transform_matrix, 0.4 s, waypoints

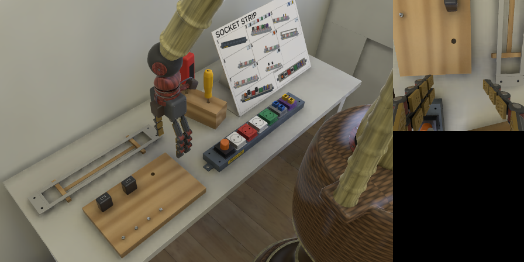R 403 393 101, 0 -1 -100, 96 28 0, 90. Base. Camera -268 649 879, 62 -31 -72, -44 -90 0
matrix: -0.285 0.959 -0.001 0.403 0.959 0.285 -0.005 0.393 -0.005 -0.002 -1.000 0.101; gripper: 0.090
base: 0.000 0.000 0.000

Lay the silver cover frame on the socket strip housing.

matrix: -0.285 0.958 0.002 0.446 0.958 0.285 0.005 0.535 0.004 0.003 -1.000 0.098
